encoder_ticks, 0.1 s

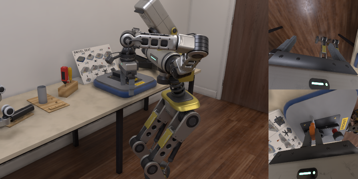R joints -63 71 113 23 -128 105 60, -7 -774 889, 18 11 -98, -51 86 0, 13. L joints -13 127 24 95 126 -93 18, 388 382 1086, 0 0 -100, 0 -100 0, 110. Torso joints 338. Base. Camera 714 1440 1528, -30 -88 -38, -95 31 2
1334,2858,3332,2312,591,3247,2734,13,1897,3488,2321,3129,3481,987,2256,110,338,0,0,2048

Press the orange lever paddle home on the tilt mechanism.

1374,2843,3288,2331,595,3240,2741,0,1897,3488,2321,3129,3481,987,2256,110,338,0,0,2048
